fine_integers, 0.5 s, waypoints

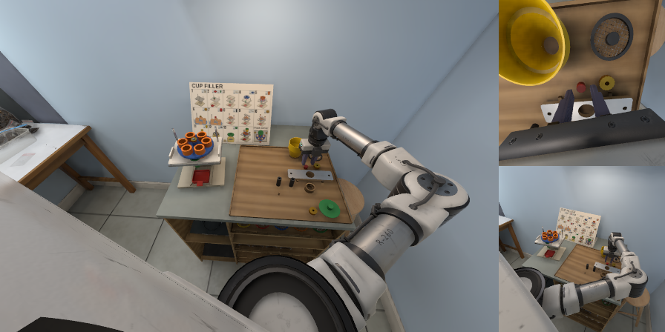R 829 5 848, 0 0 -100, 47 -88 0, 31. Base. Camera 242 33 1400, 61 28 -74, 41 -91 0
82897,457,84834,30464,7669,46,3109,0,0,0

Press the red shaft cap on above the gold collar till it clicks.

82735,537,83572,30458,7664,63,3109,-39,10,-1
